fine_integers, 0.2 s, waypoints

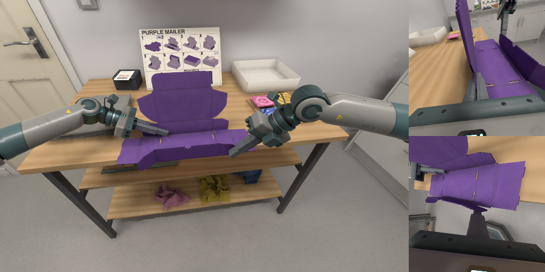R 504 -169 34, 21 56 -80, -1 -82 -57, 0. L 664 58 19, -2 -89 -45, -100 2 -1, 3. Base. Camera 136 -14 463, 73 -11 -67, -16 -99 0
50420,-16868,3373,-25211,900,-2622,0,66431,5798,1931,15225,-15664,9418,256,0,0,0

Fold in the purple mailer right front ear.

54650,-16847,3487,-25276,673,-1800,32,66340,5754,1551,15201,-15661,9357,29,5,-3,-3
